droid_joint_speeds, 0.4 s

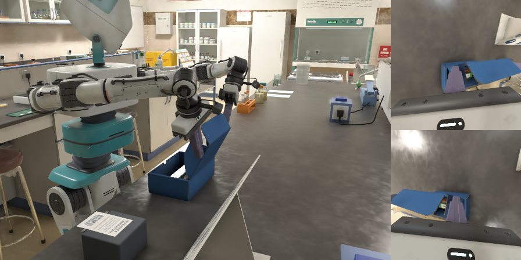R joints 102 20 -96 47 125 -90 31, 590 -100 176, -11 43 -90, -7 -90 -42, 0. L joints 98 37 -84 76 113 -84 59, 553 130 176, 2 -44 -90, 33 -84 42, 0. Torso joints 386. Base. Camera 1097 -916 544, -51 81 -29, 84 54 0

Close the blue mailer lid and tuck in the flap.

[0.18, 0.66, -0.09, 1.28, -0.24, 0.74, 0.34, 1.00, 0.10, 0.40, -0.08, 0.93, -0.38, 0.45, 0.37, 1.00, -0.001, 0.000, 0.000, 0.000]
